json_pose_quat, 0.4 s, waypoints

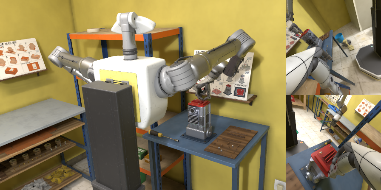R 617 -68 240, -5 -12 -99, -32 94 -10, 0, tips 18 42 122, 20 62 123, 7 47 73, -11 45 64. L 311 359 116, 0 0 -100, -30 95 0, 74, tips 9 10 133, 16 -112 134, 6 -47 81, -11 -43 72. Base. Camera -827 -788 817, 73 61 -31, 62 -78 -8
{"right": {"position": [0.617, -0.068, 0.240], "rotation": [0.033, 0.159, -0.985, 0.054], "gripper": 0.000, "thumb": [0.018, 0.042, 0.122], "index": [0.020, 0.062, 0.123], "middle": [0.007, 0.047, 0.073], "ring": [-0.011, 0.045, 0.064]}, "left": {"position": [0.311, 0.359, 0.116], "rotation": [0.001, -0.152, 0.988, 0.002], "gripper": 0.074, "thumb": [0.009, 0.010, 0.133], "index": [0.016, -0.112, 0.134], "middle": [0.006, -0.047, 0.081], "ring": [-0.011, -0.043, 0.072]}, "base": [0.000, 0.000, 0.000]}

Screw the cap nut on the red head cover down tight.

{"right": {"position": [0.616, -0.069, 0.241], "rotation": [0.010, -0.225, -0.973, 0.057], "thumb": [0.019, 0.051, 0.119], "index": [0.021, 0.054, 0.121], "middle": [0.007, 0.048, 0.071], "ring": [-0.011, 0.046, 0.063]}, "left": {"position": [0.311, 0.359, 0.117], "index": [0.017, -0.113, 0.134]}}
